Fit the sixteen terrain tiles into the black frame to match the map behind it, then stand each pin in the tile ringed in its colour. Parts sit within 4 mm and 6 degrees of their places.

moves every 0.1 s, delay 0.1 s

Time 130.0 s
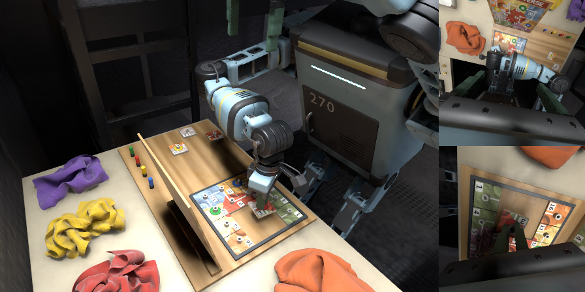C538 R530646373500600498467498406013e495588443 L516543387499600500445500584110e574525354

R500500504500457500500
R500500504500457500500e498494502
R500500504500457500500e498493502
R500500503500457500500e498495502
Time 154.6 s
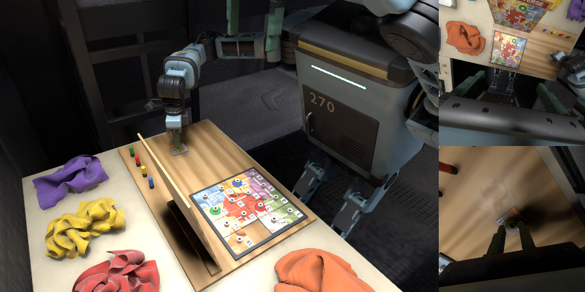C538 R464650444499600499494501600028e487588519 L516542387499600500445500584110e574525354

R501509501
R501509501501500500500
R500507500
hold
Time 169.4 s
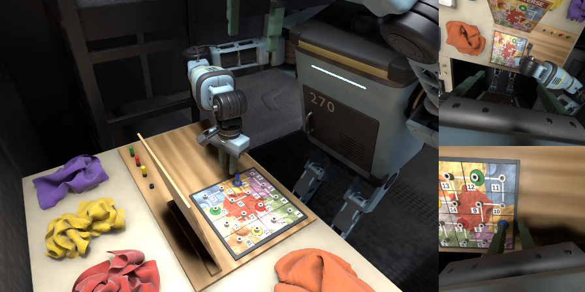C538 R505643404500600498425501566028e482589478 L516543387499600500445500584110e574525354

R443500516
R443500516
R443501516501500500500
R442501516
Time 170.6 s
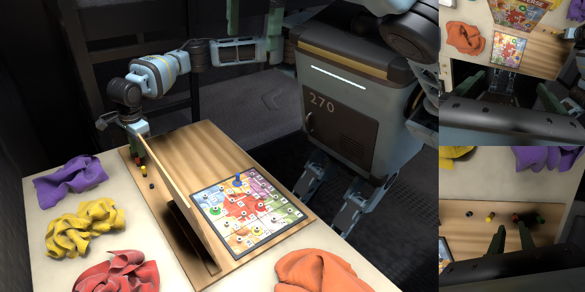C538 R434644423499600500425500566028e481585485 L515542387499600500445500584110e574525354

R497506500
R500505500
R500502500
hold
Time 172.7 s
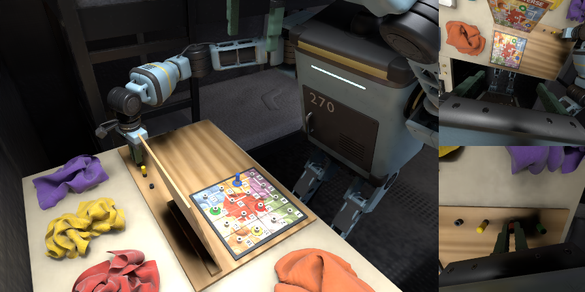C538 R433651423498600500426499567012e481588484 L516542387499600500445500584110e574525354

R501482499
R507480497
R515484493500499499500e499490505
R528490486
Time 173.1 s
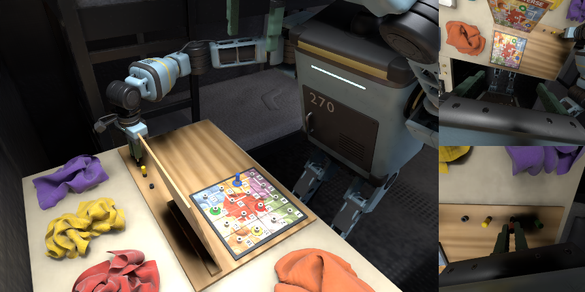C538 R435644422498600500426499567012e481585486 L516542387499600500445500584110e574525354

R540494480
R548497477
R551497476
R552497475e500499492
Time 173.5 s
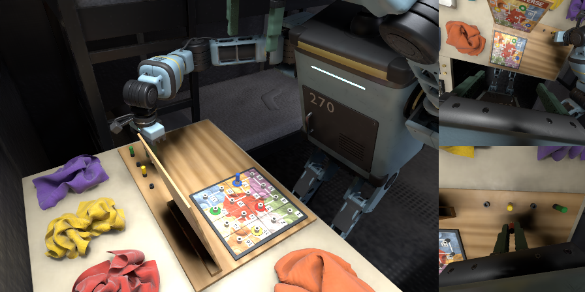C538 R451642415498600500425499566012e481585487 L516542387499600500445500584110e574525354

R552497474e501498487
R551498474e501500483
R552499475
R552501475
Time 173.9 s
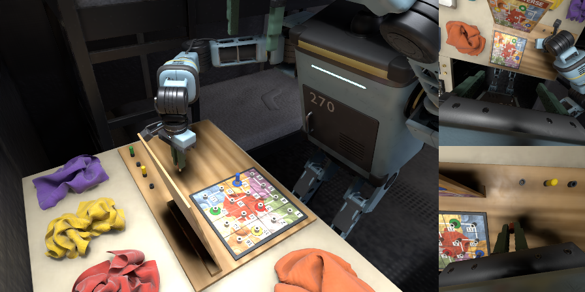C538 R477641403499600499425499566012e481585480 L516543387499600500445500584110e574525354

R551500474
R551501475
R552501475e508501467
R552503474
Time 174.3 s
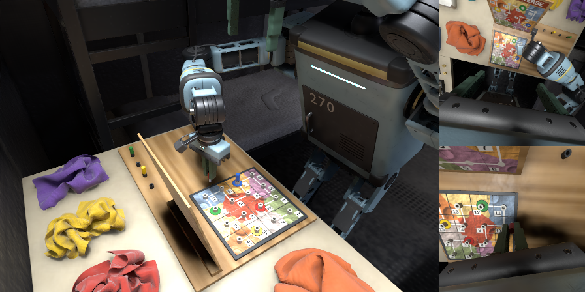C538 R501641392499600499425500566012e484586466 L516542387499600500445500584110e574525354

R551503474
R549503476
R544502479
R532501485
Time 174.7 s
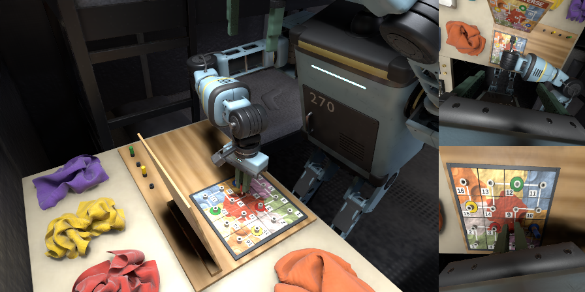C538 R523642381499600499425500566012e491589451 L516543387499600500445500584110e574525354

R520501491
R509504495
R502507498
R499505500
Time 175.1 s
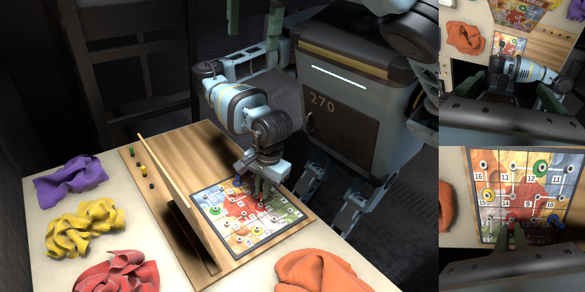C538 R531643378499600499425500566012e493590447 L516542387499600500445500584110e574525354

hold
R500501501
hold
hold
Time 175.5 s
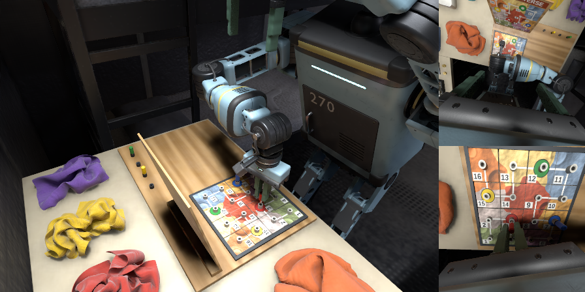C538 R531645378500600499425501566012e493590447 L516542387499600500445500584110e575525354

hold
R500500500
R501501500
R501505500e500499500
R500509500
R500509500
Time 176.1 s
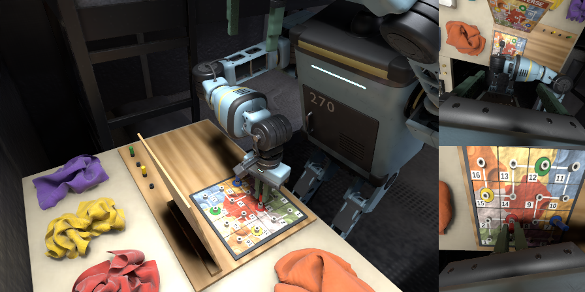C538 R531647378500600499425500566012e493591447 L516542387499600500445500584110e575524354

R500508500
R500505500
hold
hold
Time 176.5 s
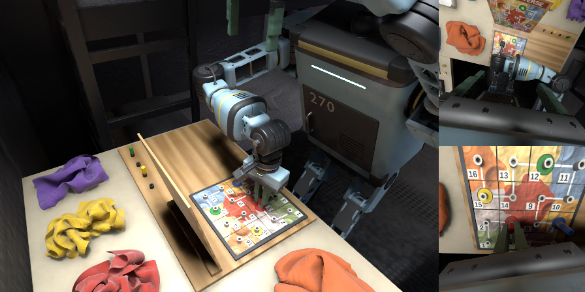C538 R531649378500600499425501566012e493592447 L516542387499600500445500584110e574525354

hold
R500499500500500500516
hold
R500500500
hold
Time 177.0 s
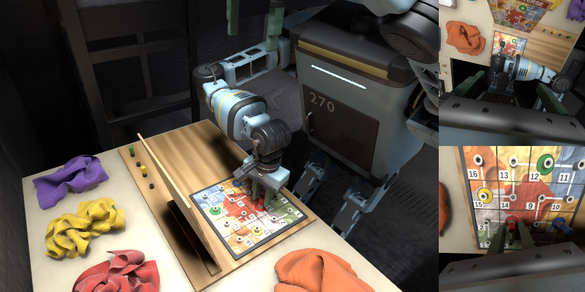C538 R531649378500600499425501566028e493592447 L516542387499600500445500584110e575525354

hold
hold
hold
hold
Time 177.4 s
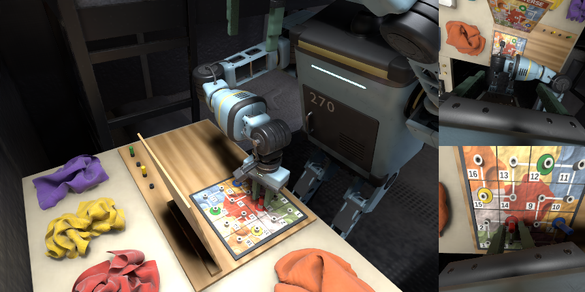C538 R531649378500600499425501566028e493592447 L516542387499600500445500584110e575525354

hold
R500488500
R499478500
R493484503
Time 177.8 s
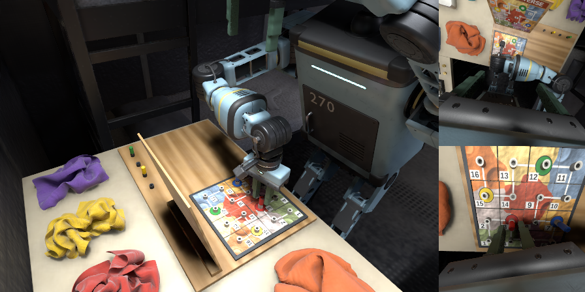C538 R531645378499600499425501566028e493591447 L515543387499600500445500584110e574525354

R486495508
R472500516
R460500523
R453501527e484495538
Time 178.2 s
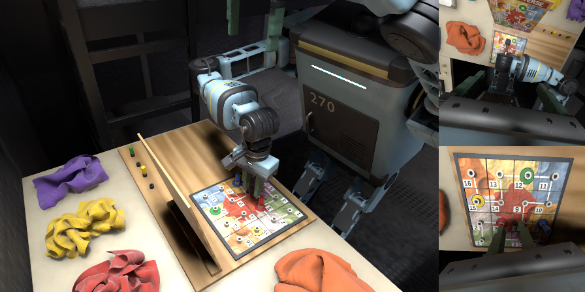C538 R522643383499600499425500566028e490589452 L516543387499600500445500584110e575525354

R451501528e486494539
R450500528e489496538
R450500529e491497537
R450501529e493497535
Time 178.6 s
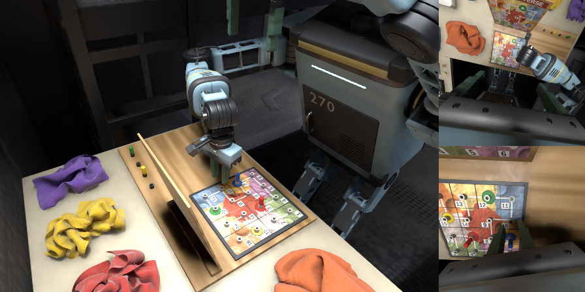C538 R499643395499600499425500566028e483587470 L516542387499600500445500584110e575524354

R450501529e496497531
R450500528e498497528
R450500528e499497525
R451501529e499498522
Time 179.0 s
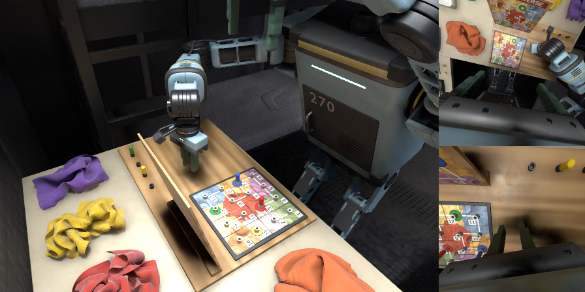C538 R474643409499600499425500566028e481586487 L516543387499600500445500584110e575525354

R450500528e500497519
R450500528
R450500528
R451501529
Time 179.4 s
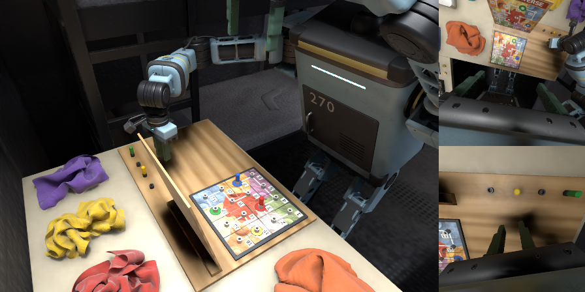C538 R451643421499600499425500566028e481585493 L516542387499600500445500584110e575525354

R451501528
R453501527
R457501524e499496492
R469500517
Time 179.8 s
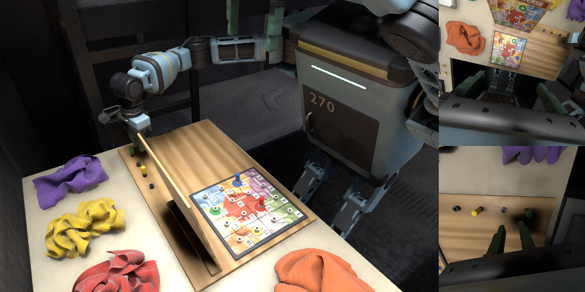C538 R432644432499600500425500566028e481585493 L515543387499600500445500584110e574525354

R481500510
R492503504
R498506500
R500505500
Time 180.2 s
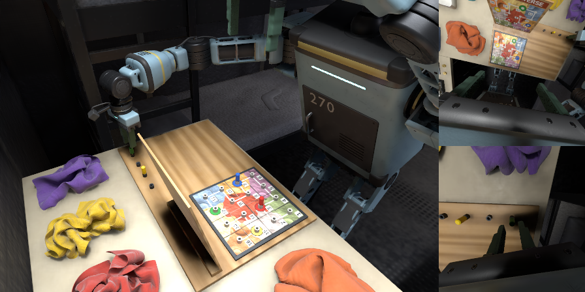C538 R425645435499600500425499566028e481585490 L516542387499600500445500584110e574525354

R500503500
hold
hold
hold
R500507500
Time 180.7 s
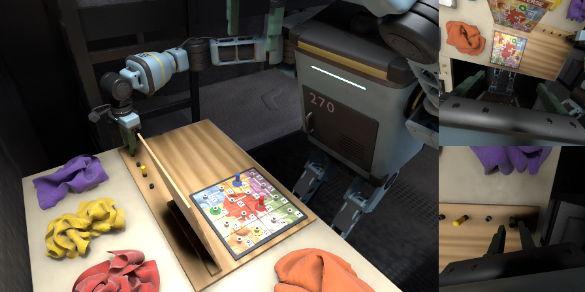C538 R425646435499600500425499566028e481585490 L516542387499600500445500584110e574525354

R500513500
R500513500
R499509500
R500505500
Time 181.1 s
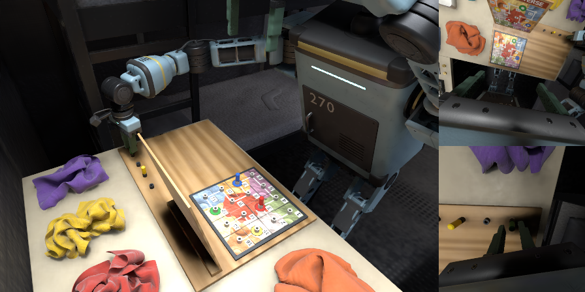C538 R425650435499600500425499566028e481587489 L515543387499600500445500584110e574525354

hold
hold
R500500501500501500479
hold
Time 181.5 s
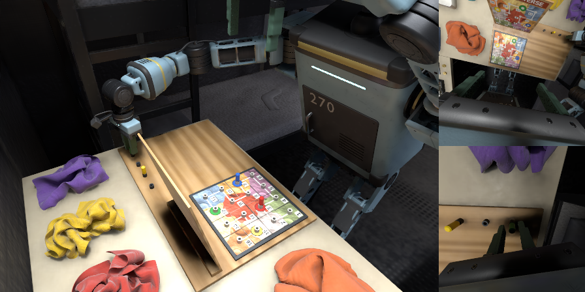C538 R425651435499600500425499566028e481588489 L516542387499600500445500584110e574525354

R500500500500500500500
hold
hold
hold
R500491500
